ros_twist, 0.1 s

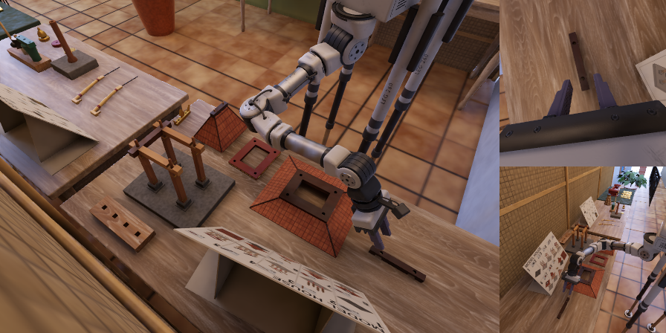R 590 429 95, -9 57 -81, 99 15 -1, 36. Base. Camera 1051 418 776, -43 -45 -78, -73 69 0

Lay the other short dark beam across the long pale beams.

twist: {linear: {x: -0.031, y: 0.087, z: -0.090}, angular: {x: 0.01, y: 0.01, z: 0.10}}
gripper: {position: 0.036}
cmd_vel: {linear: {x: 0.000, y: 0.000}, angular: {z: 0.00}}
